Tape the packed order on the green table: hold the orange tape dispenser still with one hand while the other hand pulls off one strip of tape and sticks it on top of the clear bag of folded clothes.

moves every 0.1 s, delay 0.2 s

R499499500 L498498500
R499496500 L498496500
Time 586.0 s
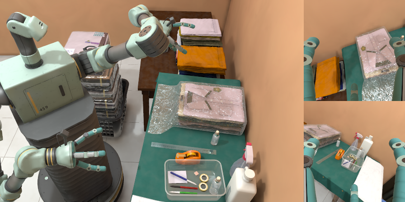C548 R456703371597510521519515403142t500418647i571541647m429541647e353748345 L538680502585552490495489401142t500582647i571459647m429459647e501635441

R498490501e500492500 L498490500e501494497
R498482501e500483500 L499482501e501486498
R498473501e500475500 L499473501e500478497
R498467501e502470497 L498467501e499475497
R499468500e502471498 L498468501e499475496
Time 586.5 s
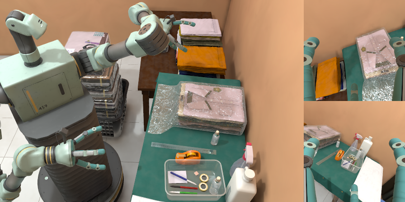C548 R456699371597510521519516403142t500418647i571541647m429541647e353746345 L538676502585552490495489401142t500582647i571459647m429459647e501632441

R499470500e501472499 L498470500e500476497
R499474500e499474500 L499473500e501476497
R498473501e499474500 L498473500e501476497
R498473501e499474500 L498473501e501476497
R498474501e499476502 L498474501e501477498
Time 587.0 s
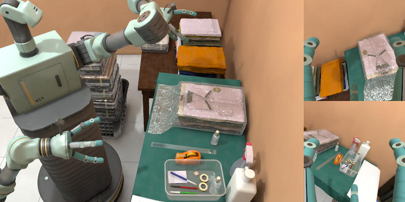C548 R456687371597510521519516403142t500418647i571541647m429541647e354733344 L538663502585552490496489401142t500582647i571459647m429459647e500620441

R499480500e497480505 L498480501e503479499
R499488500e497488504 L498488500
hold
hold
hold
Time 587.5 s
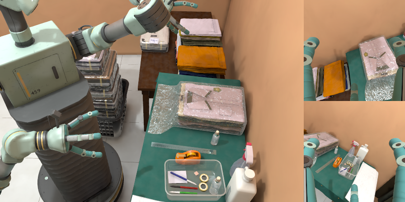C548 R456678371597510521519515403142t500418647i571541647m429541647e353723345 L538655502585552490495489401142t500582647i571459647m429459647e501610441

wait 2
R498498501
L499498501
L499499502501500500500
L498499502502500501500
L498500503504501502500
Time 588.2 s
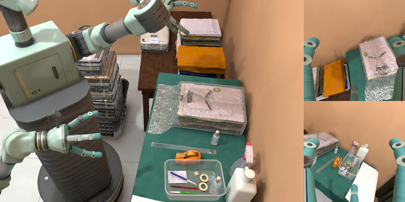C548 R456678371597510521519515403142t500418647i571541647m429541647e353723345 L538655502585552490495489401142t500582647i571459647m429459647e501610441

L497500503505501503500
L497501505506501504500e506512495
L497501506507501504500e508515494
L497502507509502505500e509517494
L496503507510502506500e508518493
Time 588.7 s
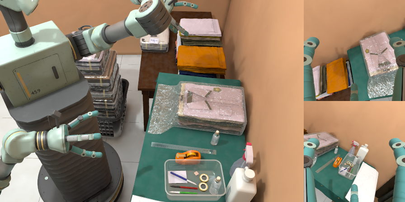C548 R456678371597510521519516403142t500418647i571541647m429541647e353723345 L537656503583556493495495400142t500582647i571459647m429459647e502611441

L496503508512502507500e508520493
L495503509513502508500e509522493
L495502511514503509500e511524493
L494502511515503510500e511526494
L493501512517503512500e510528494
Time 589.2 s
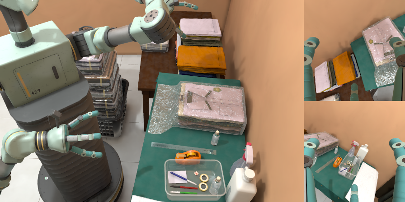C548 R456678371597510521519516403142t500418647i571541647m429541647e353723345 L536658507576565501491511401142t500582647i571459647m429459647e506618439

L492501513518503513500e510530493
L491499514519503514500e511532495
L491498514520503514500e511534496
L490496514521503516500e511536498
L489495514522503517500e511539498
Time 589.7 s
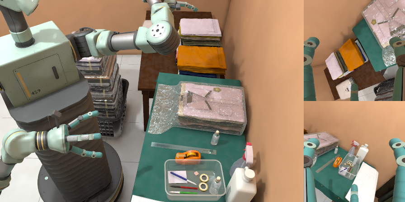C548 R456678371597510521519516403142t500418647i571541647m429541647e353723345 L533660512563576516482534408142t500582647i571459647m429459647e510629438

L488493514523502519500e510541499
L488490513523502520500e509541500
L487488512524502521500e508542503
L487485510525502523500e507543505
L487482508526501524500e506545505
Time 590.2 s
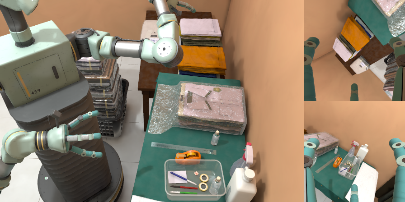C548 R456678371597510521519516403142t500418647i571541647m429541647e353723345 L528658519542581541466555424142t500582647i571459647m429459647e515645438

L487478505527500525500e505546508
L487476502528499526500e504548512
L488474498528498527500e503549515
L489472493529496528500e501549517
L491470487529495529500e500547520
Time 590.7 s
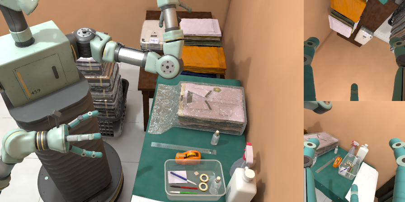C548 R456678371597510521519515403142t500418647i571541647m429541647e352723345 L522649522513569571442563449142t500582647i571459647m429459647e518664441

L492470481530493530500e498546522
L493470475531492530500e496546524
L496472468532490530500e494545526
L498475461532488529500e492544529
L500479453533486529500e491541532
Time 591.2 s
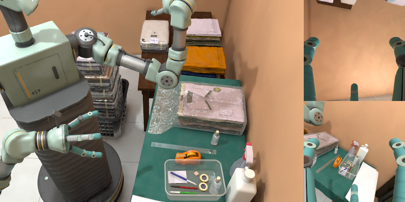C548 R456678371597510521519516403142t500418647i571541647m429541647e353723345 L518636515482530594419550468142t500582647i571459647m429459647e518684451

L502484446534484528500e489539535
L504492440535483527500e488537537
L506502434536482525500e486534539
L507512429538480523500e485531541
L505522423540477521500e484526544
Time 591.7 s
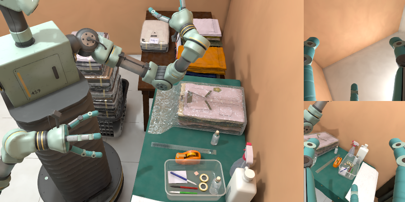C548 R456678371597510521519516403142t500418647i571541647m429541647e353723345 L520627493461469587409527468142t500582647i571459647m429459647e514702465

L498530411544470520500e485519549
L484538393548459516500e489508553
L471548381549449507500e494496553
L463560383544445496500e499486547
L465570395537446486500e502482536
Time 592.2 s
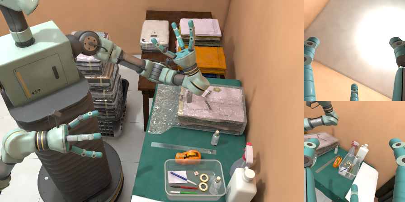C548 R456678371597510521519515403142t500418647i571541647m429541647e352723345 L519638452454415527421526445142t500582647i571459647m429459647e507713486

L472573410529450480500e503484525
L483566424521453478500e504487514
L495552435513456478500e505489505
L506534444508457478500e507489500
L515519450505458478500e508489497
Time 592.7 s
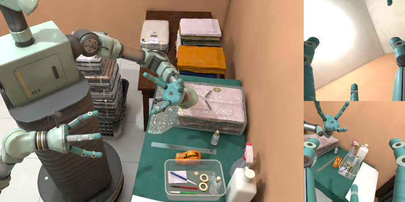C548 R456678371597510521519516403142t500418647i571541647m429541647e352723345 L508668407449431448483567428142t500582647i571459647m429459647e506708501

L521509455504459477500e509488496
L525506459505461477500e509487495
L526507463508463476500e509486495
L526512467511465475500e508486496
L525517470514468474500e508486496
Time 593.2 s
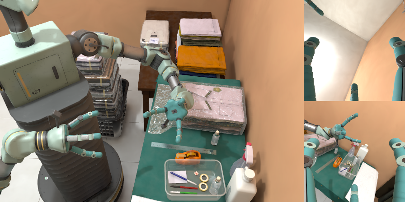C548 R456678371597510521519516403142t500418647i571541647m429541647e353723345 L517679386472451418547567443142t500582647i571459647m429459647e509703501

L523521474517472473500e508487495
L518526477521476473500e508487495
L511529479523481474500e507489493
L501529480524486476500e507491489
L491527479524492478500e507493484
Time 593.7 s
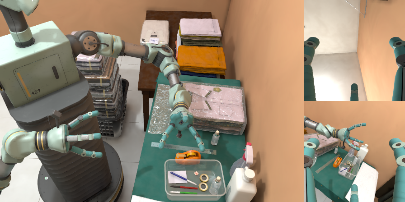C548 R456678371597510521519516403142t500418647i571541647m429541647e353723345 L528690373498479402587548488142t500582647i571459647m429459647e512697499

L480525478523496481500e507496479
L471523477523501482500e508495475
L465521479522504482500e508494472
L462519482523506481500e508492471
L460518487523508481500e508490471
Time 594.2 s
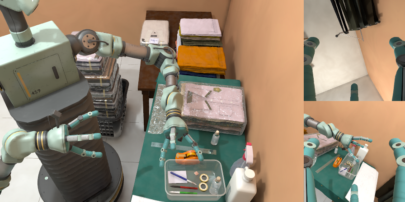C548 R456678371597510521519516403142t500418647i571541647m429541647e353723345 L523703363505513401598519508142t500582647i571459647m429459647e515695493

L460517492523510480500e507489471
L462516497523512478500e507488472
L463515502522514477500e506487472
L466513506522515476500e506486473
L469512510521516476500e505485473
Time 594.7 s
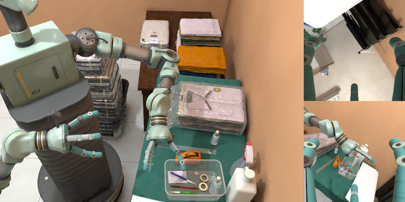C548 R456678371597510521519515403142t500418647i571541647m429541647e353723345 L507712359501545411599488495142t500582647i571459647m429459647e518691482

L473509513521517475500e505483474
L477508516520518474500e504484476
L481505519520518473500e503484476
L485503520519518473500
L489500521519519473500
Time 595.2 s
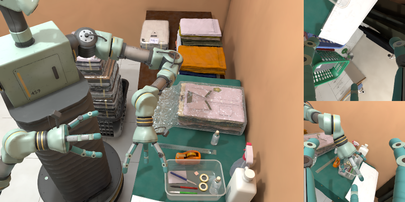C548 R456678371597510521519516403142t500418647i571541647m429541647e353723345 L495718364503570429584459463142t500582647i571459647m429459647e521685471

L493498521518519473500
L496496521517519473500
L500495521517519473500
L504494521517518474500e500484484
L508495521517518474500e500486487
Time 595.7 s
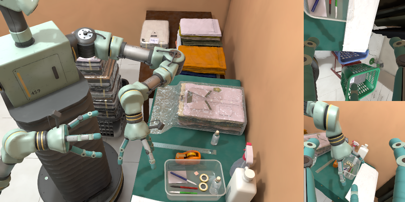C548 R456678371597510521519516403142t500418647i571541647m429541647e353723345 L492719374517583448548447431142t500582647i571459647m429459647e522676462

L511496522517517475500e499489489
L514498522518516475500e500490491
L517500522518515476500
L520503522519515477500
L521505522519514478500
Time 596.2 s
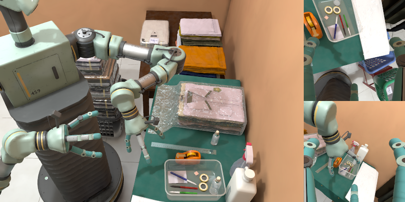C548 R456678371597510521519516403142t500418647i571541647m429541647e353723345 L497718384538585463508457410142t500582647i571459647m429459647e522670457

L521505522519513479500e500501499
L520505522519512481500
L519505520518512482500
L519505519518511484500
L517504517517511485500
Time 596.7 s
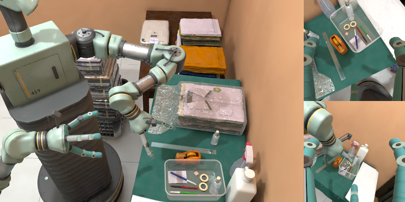C548 R456678371597510521519516403142t500418647i571541647m429541647e353723345 L507720393557578476478487403142t500582647i571459647m429459647e522668457

L515503516516510486500
L513502514515509487500e500505501
L511502513513508489500
L509501511512507491500
L508500510511507492500
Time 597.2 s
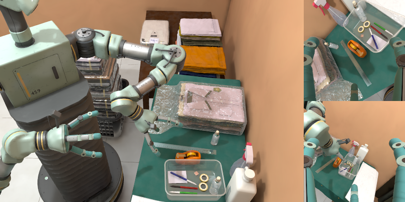C548 R456678371597510521519515403142t500418647i571541647m429541647e353723345 L515722401570569485464517408142t500582647i571459647m429459647e522668458

L506499508510506493500
L505500507508505494500
L503499505506504495500
L502499504505503496500
L501498503
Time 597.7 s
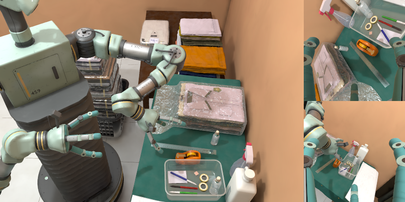C548 R456678371597510521519516403142t500418647i571541647m429541647e353723345 L519723404576564488458535416142t500582647i571459647m429459647e522669459

L500499502502501498500
hold
hold
L498498500500500500500
hold
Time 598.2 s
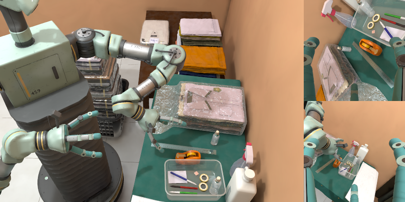C548 R456678371597510521519516403142t500418647i571541647m429541647e353723345 L520723405578561489457539419142t500582647i571459647m429459647e522669459

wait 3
L497497501
hold
L497497501
hold
hold
R502505503498498499500t500508500i493496500m507496500 L498501501496495501500t500492500i493504500m507504500
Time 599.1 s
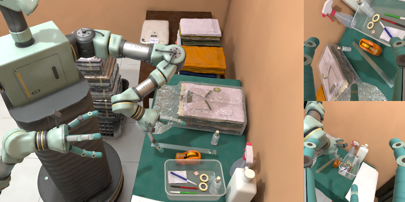C548 R456678371597510521519516403142t500418647i571541647m429541647e353723345 L519722405578562489457539419142t500582647i571459647m429459647e522668458

R506513505495496499500t500512500i490494500m510494500 L498503500491491502500t500488500i490506500m510506500e500494494
R511526508491494499500t500511500i490494500m510494500 L499506500486486504500t500489500i490506500m510506500e498489490
R516536511487491498500t500508499i491495499m509495499 L499507499484484504500t500491500i491505500m509505500e499490491
R520547513484489497500t500506500i491495500m509495500 L499508500482482505500t500494500i490506500m510505500
R522554515482487497500t500505500i491495500m509495500 L499509499481481505500t500495500i490506500m510506500
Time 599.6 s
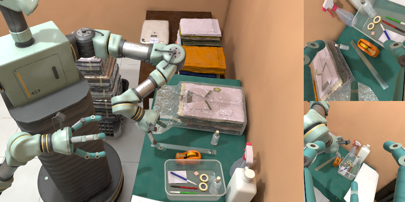C548 R459684373596511525524509403123t500430647i560535647m440535647e352725347 L519724405577563491466529411124t500570647i560465647m440465647e522666457

R522559515482487496500t500506500i490494500m510494500 L499510500481480505500t500495500i491505500m509506500
R522561515483488496500t500507500i490494500m510494500e503511512 L500510499480479505500t500493500i490506500m509506500
R521562514484488495500t500508500i490494500m510494500e506512513 L500509499480479505500t500492500i490505500m510505500
R520562514485489495500t500508500i496498500m504498500e510511514 L500509499480479505500t500492500i496502500m504502500
R518562513486489495500t500508500i496498500m504498500e512511516 L499509500480480505500t500492500i496502500m504502500
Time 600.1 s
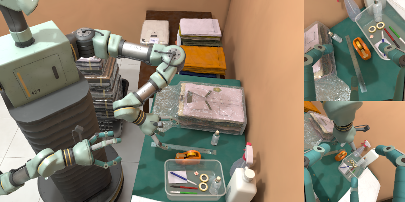C548 R468709380591514539541483410094t500440647i546526647m454526647e351730352 L519729405575566495493500400095t500560647i546473647m454474647e522666455

R517562512486490495500t500508500e516512520 L499509500480480505500t500492500
R517562511487490494500t500501500i494496499m506496499e520514524 L499510500480480505500t500500499i495503499m506503499
R516562511488490494500t500512499i480489496m520489496e523514527 L500509499480480505500t500488498i480512495m520512495
R514556510489491495500t500503500i496498500m503498500 L499510500480480506500t500496499i496503499m504503499
R512548509490492496500i505503501m494503501 L500509499480480505500t500498500i505497501m495497501
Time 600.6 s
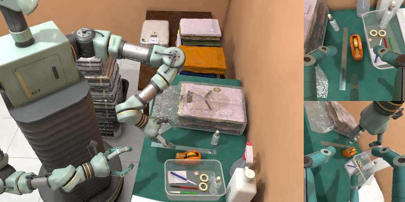C548 R477737385585516551553463423077t500450647i539522646m462522646e356736361 L520734404571570497525470408078t500551647i539477646m461477646e522669456

R509536507492494497500 L499509500480480505500t500503501
R506525505495496497500 L499509500480480505500
R502514502 L499509500480480505500
L500510500481480505500e499515509
R499500500499500500500 L500509499480480505500
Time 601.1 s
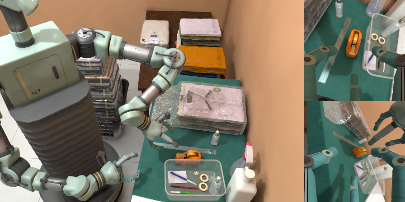C548 R482755389580517557557451434076t500453647i539523647m460523647e365739370 L520739404567574496553449433077t500547647i540477647m460477647e522672459

L499510500481480506500
L499508500481481505500
L499508500483483504500
Ri501500500 L499507500485485504500
L499505499488487503500
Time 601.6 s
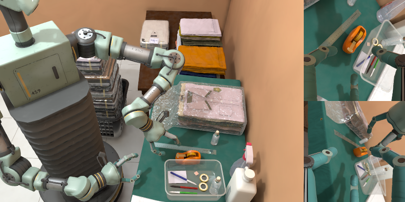C548 R482756389580517557557451434077t500453647i540523647m459523647e366740371 L520744404562578493573439468078t500547647i540476647m460477647e522678463

L499503500492491502500
hold
hold
hold
hold
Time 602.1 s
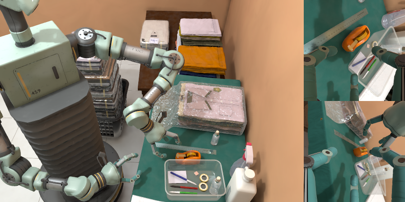C548 R482756389580517557557451435077t500453647i540523647m459523647e366740371 L521746404561579491578438488078t500547647i540476647m460477647e521680465

hold
R498498501
R498497501
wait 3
L504501500499500498500t500497500i498502500m502501500
L511505499499500496500t500496499i495503499m505503499
L522512498499500493500t500497500i498501500m502501500
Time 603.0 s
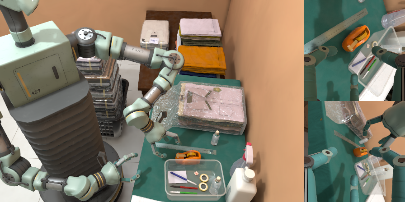C548 R482756389580517557557451434077t500453647i540523647m459523647e366740371 L521746404561579491578438488078t500547647i540476647m460477647e521680465

L530517497499500491500t500495499i494503499m506504499
L536521497498500490500t500500501i501500500m499500500
L537522497498501489500i500500501m500500501
L532522497498501491500t500500501i501500501m499499501
L525521498499500493500t500499500
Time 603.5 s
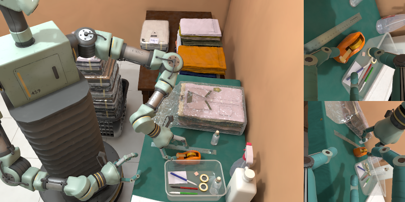C548 R482756389580517557557451435077t500453647i540523647m459523647e366740371 L533753402569571490571430490068t500543646i536479646m464479646e521684467

L518520498499500495500
L514520499
L510519500
L506516500
L503509501
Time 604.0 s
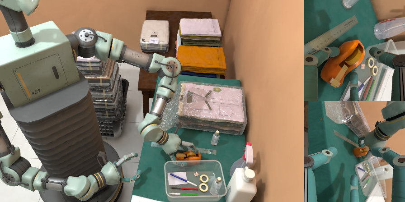C548 R482756389580517557557451434077t500453647i540523647m459523647e366740371 L543762402575565489564424490068t500542647i537479647m464479647e519689466

hold
L499499501
L499498500500500499500t500495500i496502500m504503500
Lt500488500i489506500m511507500
Lt500488500i489506500
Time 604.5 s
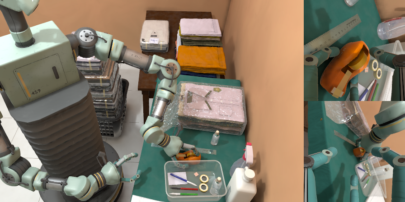C548 R482756389580517557557451435077t500453647i540523647m459523647e365740371 L545766402575565489564424490068t500542647i537479647m464479647e518691466

Lt500499499i497501499m502501499
Lt500498498i492504497m507503497
Lt500492496i486507494m513507494
L498498501t500489497i483509494m516509494
Lt500490497
hold
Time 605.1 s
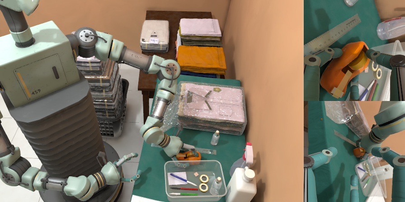C548 R482756389580517557557451434077t500453647i540523647m459523647e366740371 L545766402576564489564423490054t500534646i531483647m469483646e518691466

hold
L498490501500501500500
L495484502500503500500
L488481506500511500500
L479485511500519500500
